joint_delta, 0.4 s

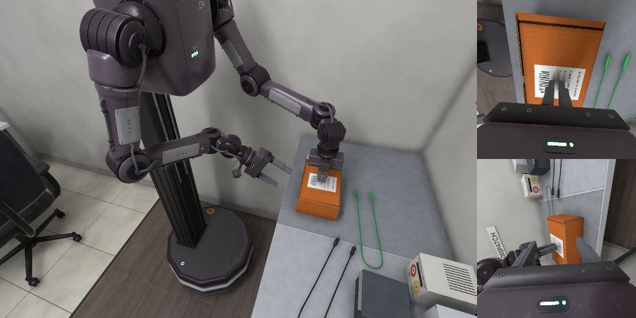R joints -11 16 -63 96 60 -19 -78, 403 -39 141, 88 -1 -47, -47 0 -88, 80. L joints 29 -3 -23 55 -41 -78 -29, 542 45 91, 3 0 -100, 100 0 3, 8. Torso joints 945. Base. Camera 492 -628 753, -29 69 -66, 94 34 -5

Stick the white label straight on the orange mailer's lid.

R500501501500498499501500 L455513490551491495519501 B500500500
